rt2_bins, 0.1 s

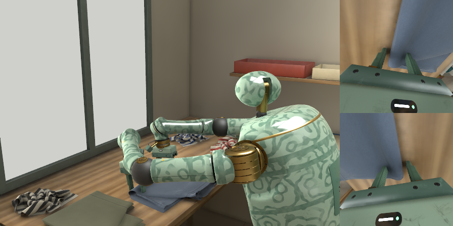R 627 -45 18, -16 0 -99, 99 1 -16, 52. L 630 167 18, -17 0 -99, -99 -1 17, 52. Base. Camera -233 1222 685, 54 -81 -25, -83 -55 -1

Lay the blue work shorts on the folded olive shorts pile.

0 128 128 127 128 128 128 136 128 128 128 128 128 128 134 128 128 128
